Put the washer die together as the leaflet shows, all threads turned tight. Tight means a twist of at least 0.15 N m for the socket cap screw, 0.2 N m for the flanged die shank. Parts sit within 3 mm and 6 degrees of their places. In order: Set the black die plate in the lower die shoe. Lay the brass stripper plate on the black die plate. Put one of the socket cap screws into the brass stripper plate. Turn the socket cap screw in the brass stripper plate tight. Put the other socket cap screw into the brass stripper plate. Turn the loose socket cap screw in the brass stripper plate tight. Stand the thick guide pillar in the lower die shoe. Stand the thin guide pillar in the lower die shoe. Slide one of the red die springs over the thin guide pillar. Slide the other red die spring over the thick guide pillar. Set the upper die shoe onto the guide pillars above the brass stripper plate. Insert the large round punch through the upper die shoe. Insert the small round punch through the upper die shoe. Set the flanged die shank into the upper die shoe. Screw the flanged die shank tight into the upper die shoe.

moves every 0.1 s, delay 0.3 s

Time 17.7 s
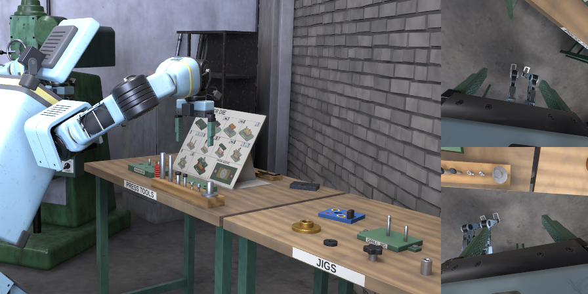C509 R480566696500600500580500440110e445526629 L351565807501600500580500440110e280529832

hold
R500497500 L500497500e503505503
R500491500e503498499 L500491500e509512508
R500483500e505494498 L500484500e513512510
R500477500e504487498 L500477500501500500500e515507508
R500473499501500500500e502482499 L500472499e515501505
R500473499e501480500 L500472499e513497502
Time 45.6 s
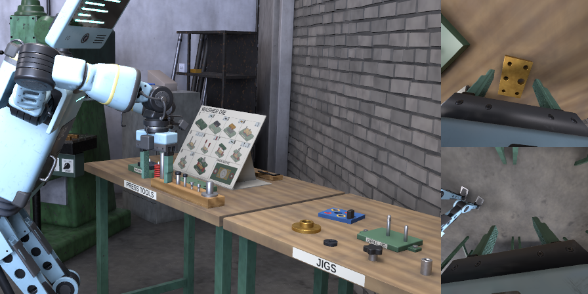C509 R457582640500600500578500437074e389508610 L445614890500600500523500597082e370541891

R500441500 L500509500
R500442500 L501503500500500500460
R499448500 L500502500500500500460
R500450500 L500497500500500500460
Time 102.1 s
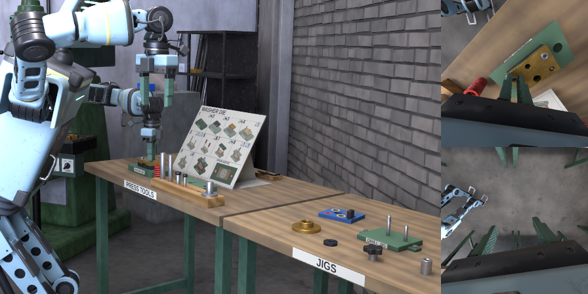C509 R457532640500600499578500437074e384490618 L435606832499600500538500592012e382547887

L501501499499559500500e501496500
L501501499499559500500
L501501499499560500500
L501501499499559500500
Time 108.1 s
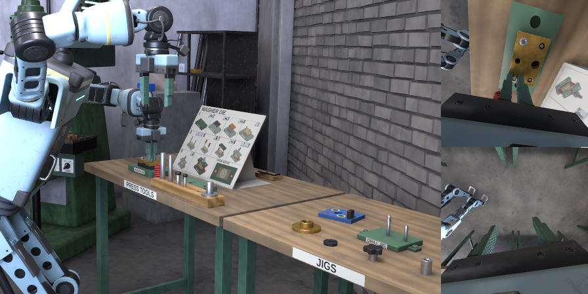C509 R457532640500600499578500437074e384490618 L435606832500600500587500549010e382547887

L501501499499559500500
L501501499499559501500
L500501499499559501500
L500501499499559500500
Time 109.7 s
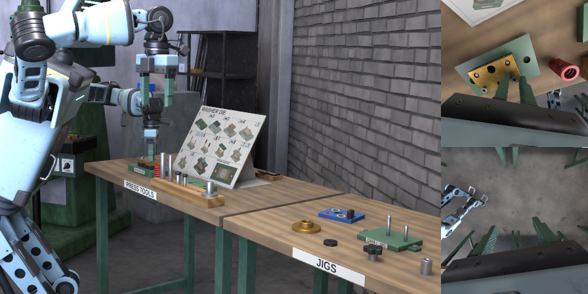C509 R457532640500600499578500437074e384490618 L435606831500600500512500401021e381546887

L500500500500441500500
L500500500500441500500
L500500500501441499500
L500500500501441499500e500498500
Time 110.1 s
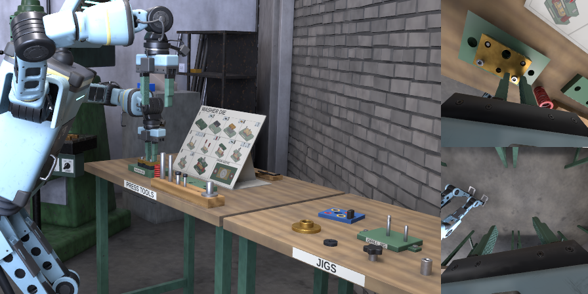C509 R457532640500600499578500437074e384490618 L435606832500600500585500447021e382546887

L500500500500441500500
L501500500500440500500
L500500500500441500500
L500500500501441500500
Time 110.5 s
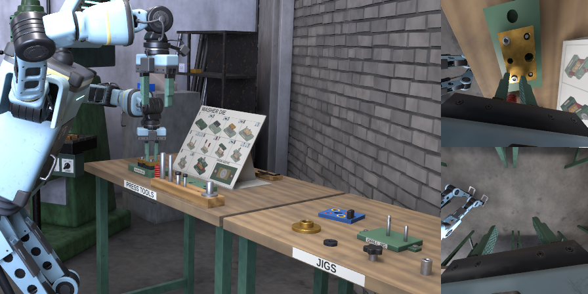C509 R457532640500600499578500437074e384490618 L435607831500600500595500533021e382547887

L500500500501441500500e500499501
L500500500501441499500
L500500500501441499500
L499500500500441500500
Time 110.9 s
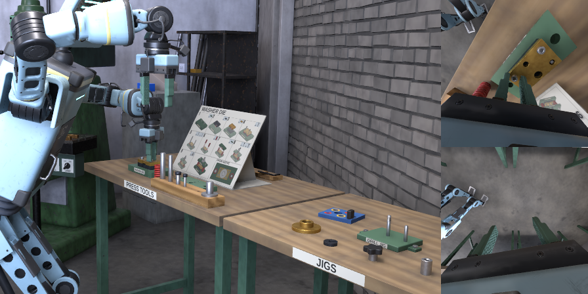C509 R457532640500600499578500437074e384490618 L435606832500600500534500594021e381548887

L500500500500440500500
L500500500500441500500e500499500
L501500500500441500500
L500500500501440500500
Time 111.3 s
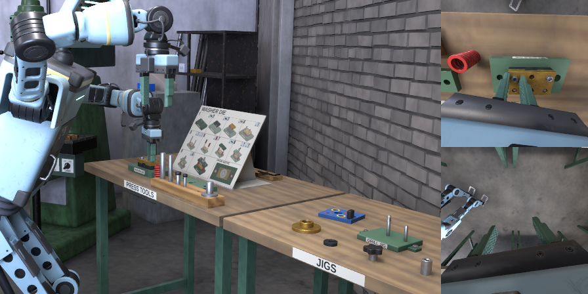C509 R457532640500600499578500437074e384490618 L435606831500600500448500586021e381548887

L499501500501441500500
L500500500500445499500
L500500500500466500500
L500499500500488500500
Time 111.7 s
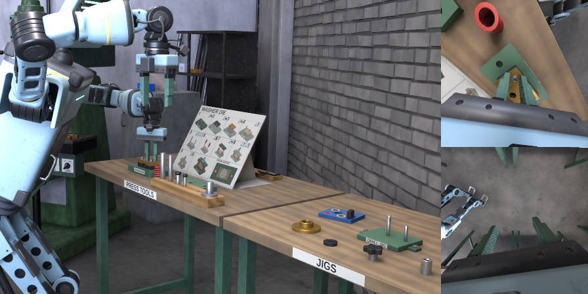C509 R457532640500600499578500437074e384490618 L435607832500600500401500514021e381548887

L500500500500498500500
L500500500
L500500500500504500479
L500500500500525500500e501497500
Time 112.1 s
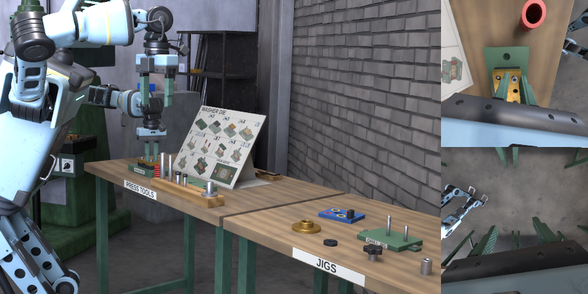C509 R457532640500600499578500437074e384490618 L435606831500600500407500462021e381549887

L500500500500547500500
L501500500500557500500
L501500500500559501500
L501500500500559501500e501496501
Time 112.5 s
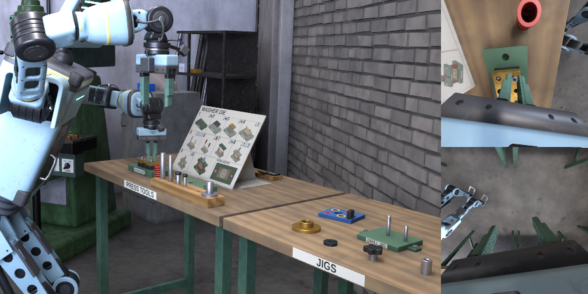C509 R457532640500600499578500437074e384490618 L435606831500600500403500476012e381549887

L501500500499559500500
L501500500499559500500
L501500500499559500500
L501500500499560500500
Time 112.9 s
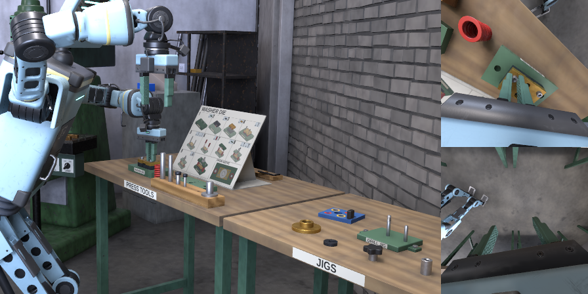C509 R457532640500600499578500437074e384490618 L435606831499600500419499559012e382548887

L501500500499559500500
L501500500499559500500e501496500
L501500500499559500500
L501500499499559500500
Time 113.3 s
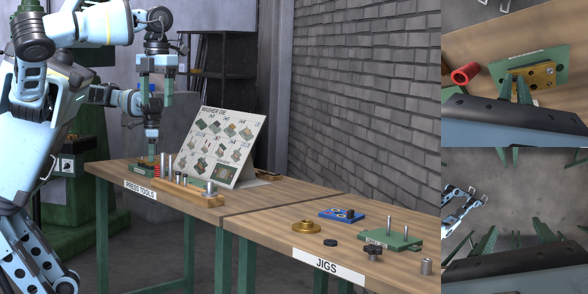C509 R457532640500600499578500437074e384490618 L435606832499600500495500600012e381548887

L501500499499559500500
L501500499499560500500
L501500499499559500500e500498500
L501500499499559500500
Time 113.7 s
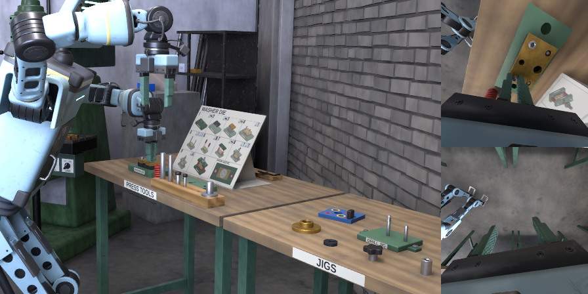C509 R457532640500600499578500437074e384490618 L435607832499600500574500567012e382547887

L501500499499560500500
L501500499499559500500
L501500499499559500500e501496500
L501500499499559500500
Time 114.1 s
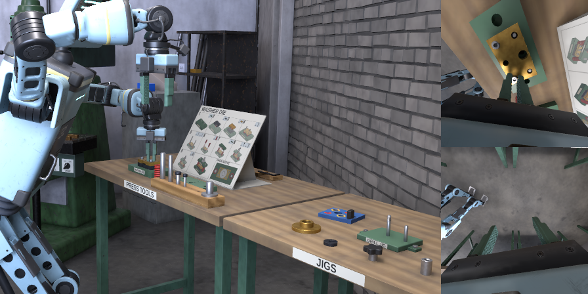C509 R457532640500600499578499437074e384490618 L435607832500600501599500484012e382547887

L500500499499559500500
L500500499499559500500
L500500499500559500500
L500500500500559500500
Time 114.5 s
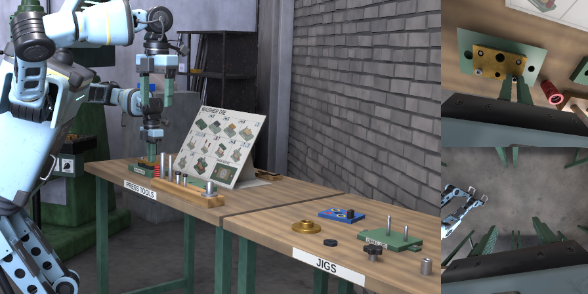C509 R457532640500600499578500437074e384490618 L435607832500600500550500413012e382546887

L500500500500552501510e501498500
L500500500500511501509
L501500500500469500500
L500501500500449500500
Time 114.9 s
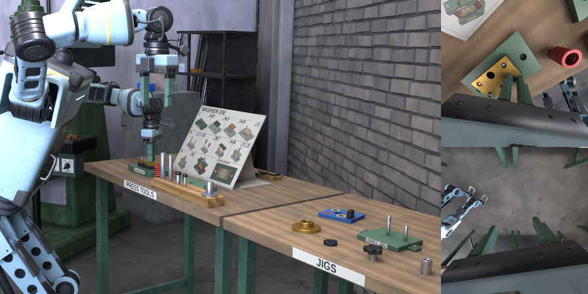C509 R457532640500600499578500437074e384490618 L435607832500600500464500407012e381546887

L500500500500445500500e500499500
L500500500500445500500
L500500500501445499500
L499500500501445500500
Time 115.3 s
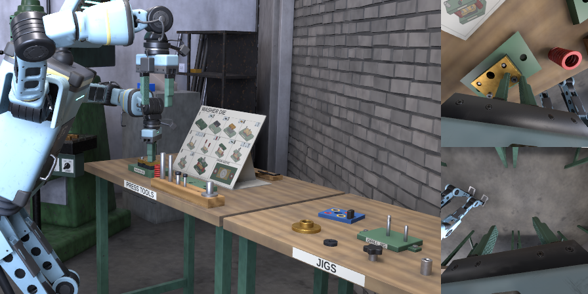C509 R457532640500600499578500437074e384490618 L435607832500600500487500401021e382546887

L500500500500444500500
L500500500500445500500e500499500
L500500500501445500500
L500500500501444499500
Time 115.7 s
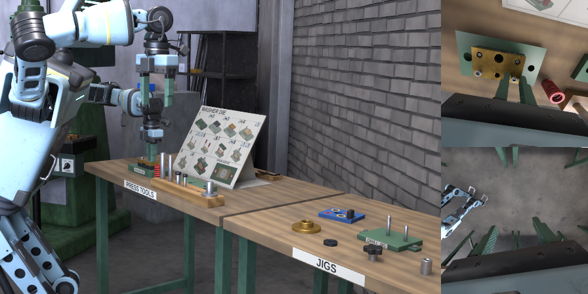C509 R457532640500600499578500437074e384490618 L435607832500600500564500423021e382546887

L500500500500445499500
L500500500500445500500
L500500500500445500500e500500500
L500500500501445500500
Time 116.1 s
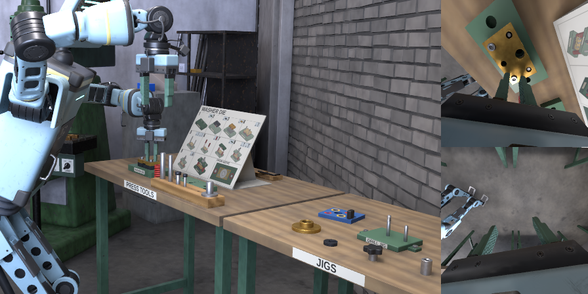C509 R457532640500600499578500437074e384490618 L435607831500600500600500496021e382547887

L500500500501445500500
L500500500500444500500e500499500
L500500500500445499500
L500500500501445499500
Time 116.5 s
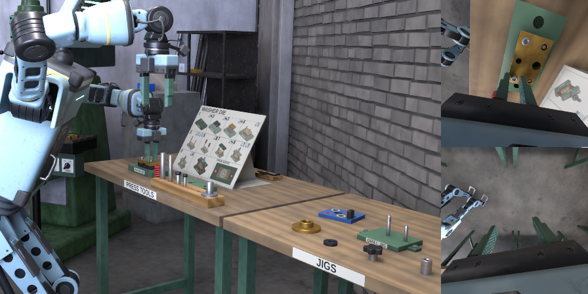C509 R457532640500600499578500437074e384490618 L435607832500600500571500570021e382547887

L500500500501444500500
L500500500500445500500
L500500500500445500500e500499500
L500500500501445500500
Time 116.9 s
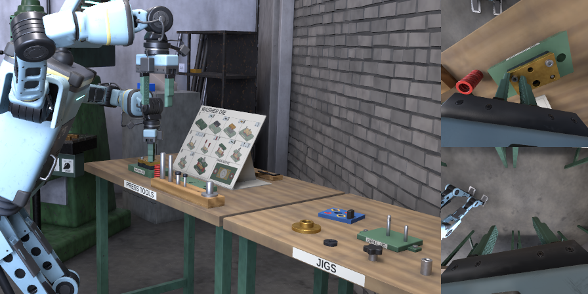C509 R457532640500600499578500437074e384490618 L435607832500600500495500600021e381548887

L500500500501445500500
L500501500500445500500
L500500500500452500479
L500499500500491500500
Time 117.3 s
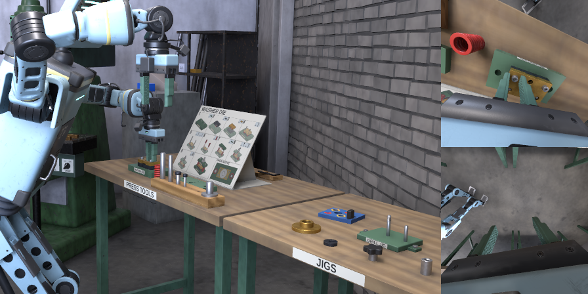C509 R457532640500600499578500437074e384490618 L435607832500600500423500564021e381548887

L500500500500532500500e501496500
L501500500500551500500
L501500500499555500500
L501500500499555500500
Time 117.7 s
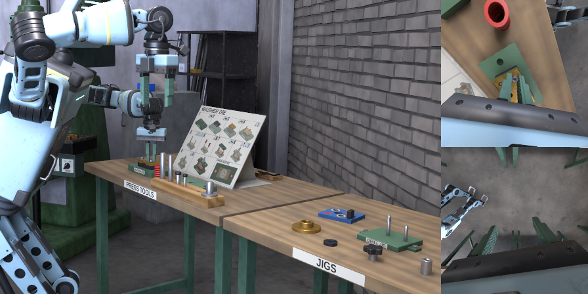C509 R457532640500600499578500437074e384490618 L435607832499600500401499515012e381549887

L501500500500555500500
L501500500500555500500
L501500500499555500500e500496501
L501500500499554500500
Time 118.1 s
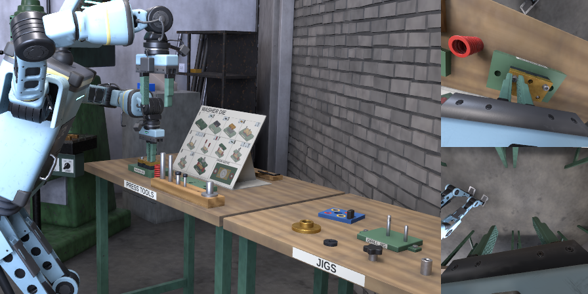C509 R457532640500600499578500437074e384490618 L435607832499600500441500581011e381548887

L501500500499555500500
L501500500499555500500
L501500500499554500500
L501500500499555500500
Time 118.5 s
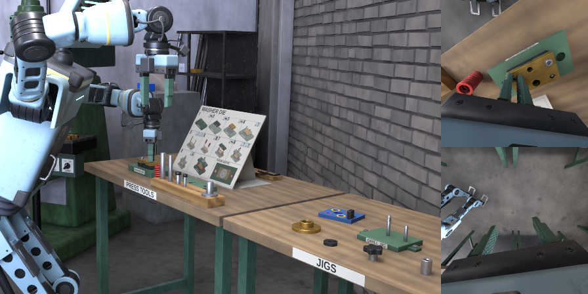C509 R457532640500600499578500437074e384490618 L435607832499600500519500598011e382547887

L501500500499555500500e501495500
L501500500499554500500
L501500500499555500500
L501499500499556500500
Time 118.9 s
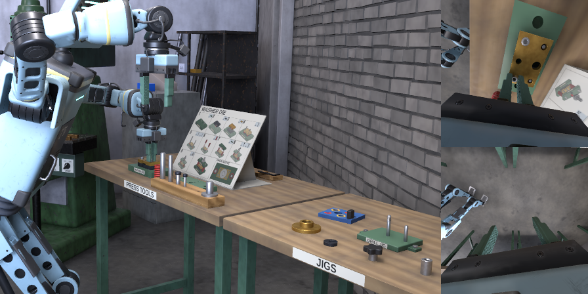C509 R457532640500600499578500437074e384490618 L435607832499600500585500553011e382548887

L501499500500555500500
L501499500500555500500
L501499499499555500500
L500500499499555500500e500496500
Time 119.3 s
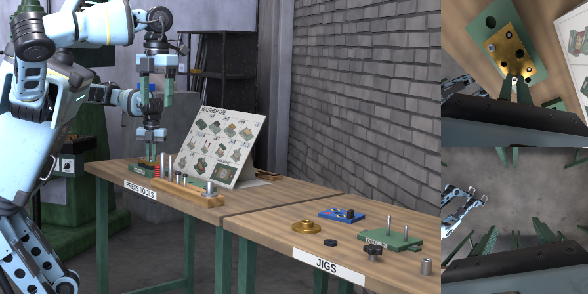C509 R457532640500600499578500437074e384490618 L435607832500600500597500474011e382546887

L500500499499552500500
L501500500500533500500
L501500500500512500500
hold
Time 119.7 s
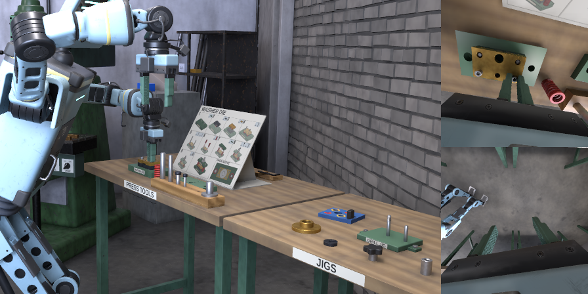C509 R457532640500600499578500437074e384490618 L435607832500600500547500412012e382546887

hold
L500500499500515500500
L500500499500531500500
L500500499499537500500
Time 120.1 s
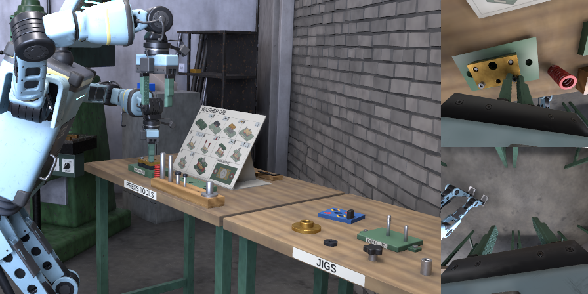C509 R457532640500600499578500437074e384490618 L435607832500600500519500402012e382546887

L500500500499535500500
L500500500500522500500
L500500500500509500500
hold
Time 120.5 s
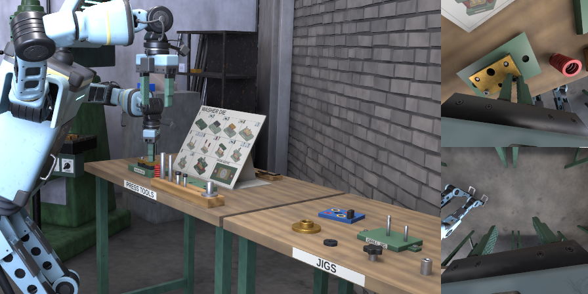C509 R457532640500600499578500437074e384490618 L435607832500600500484500401012e382546887

hold
L500500500500478500510
L500500500500456500509e501498500
L500500500501448500500
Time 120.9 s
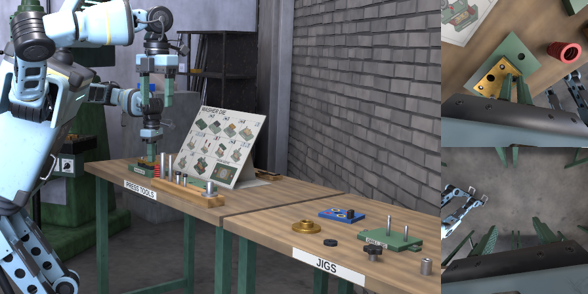C509 R457532640500600499578500437074e384490618 L435607831500600500465500406012e382546887

L500499500501448500500
L500499500500448500500
L500500500500448500500
L499501500500448500500
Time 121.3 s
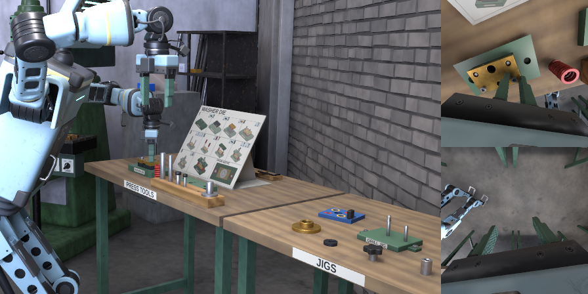C509 R457532640500600499578500437074e384490618 L435607832500600500515500401021e382546887

L500500500500448499500e499499500
L500500500500448499500
L500500500500448500500
L500500500500448500500
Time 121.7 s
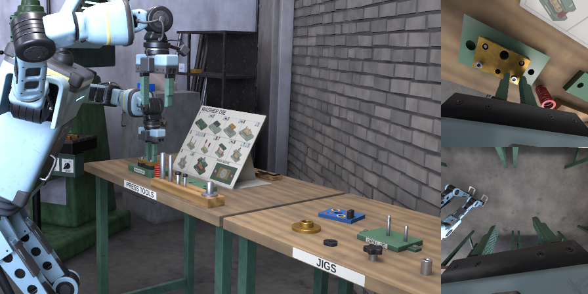C509 R457532640500600499578500437074e384490618 L435607831500600500581500441021e382547887

L500500500501447500500
L500500500501448500500e501499500
L500500500500449500500
L500500500500448500500
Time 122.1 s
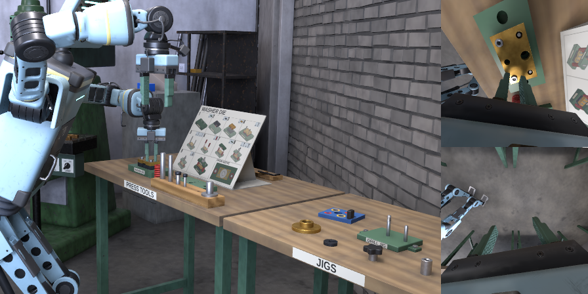C509 R457532640500600499578500437074e384490618 L435607832500600500599500516021e381547887

L500500500500455500479
L500500500500491500500
L500500500500530500500
L500500500500548500500e501497500
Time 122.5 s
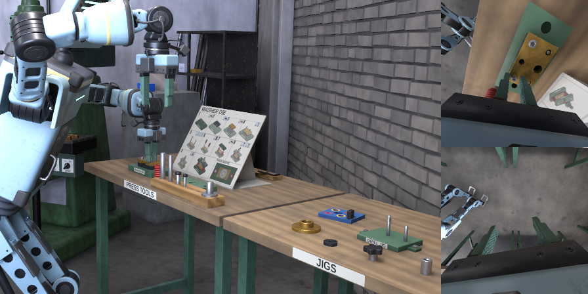C509 R457532640500600499578500437074e384490618 L435607831500600500559500581021e382547887

L500501500500551500500
L500501500500551500500
L500501500500551500500
L500501500499552500500
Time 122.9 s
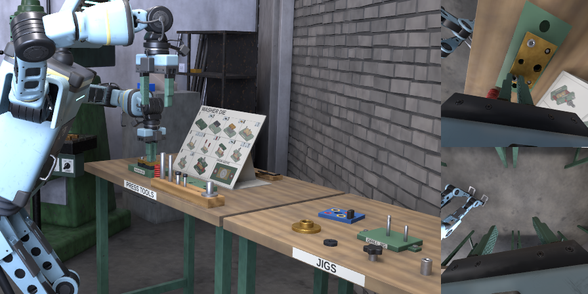C509 R457532640500600499578500437074e384490618 L435607831500600500576500565012e382547887

L501501500499552501500e500497501
L501501500500552501500
L501501500500548500500
L501501500499530500500
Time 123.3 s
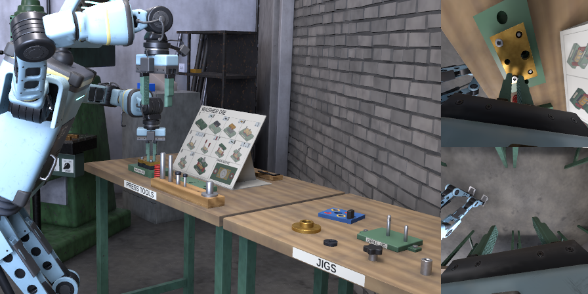C509 R457532640500600499578500437074e384490618 L435607831500600500600500495012e381547887

L501501500499511500500
hold
hold
L501501499500500500511
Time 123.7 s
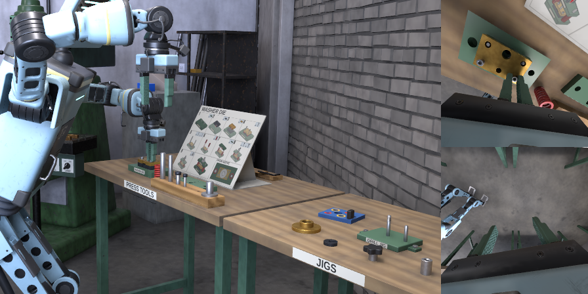C509 R457532640500600499578500437074e384490618 L435607832500600500577500437011e382546887

L501500499
L500500500
hold
hold
